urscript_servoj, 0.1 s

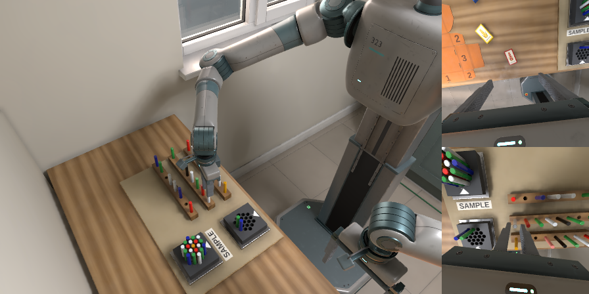R joints 56 38 -74 94 64 -86 66, 597 -222 110, -1 0 -100, -20 -98 0, 26. L joints 76 55 -83 117 -99 90 -119, 529 294 272, 0 0 -100, 0 -100 0, 128. Torso joints 945. Base. Camera 944 354 1049, -39 -56 -73, -82 58 -1
servoj([0.9793, 0.6572, -1.2908, 1.6476, 1.1093, -1.5060, 1.1447]) # right
rq_move(204) # right
servoj([1.3294, 0.9661, -1.4450, 2.0412, -1.7271, 1.5650, -2.0742]) # left
rq_move(0) # left
set_torso([0.945])
set_base([0.000, 0.000, 0.0000])

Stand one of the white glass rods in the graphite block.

servoj([0.9691, 0.6535, -1.2945, 1.6379, 1.0971, -1.4940, 1.1416]) # right
set_base([0.000, 0.000, 0.0001])
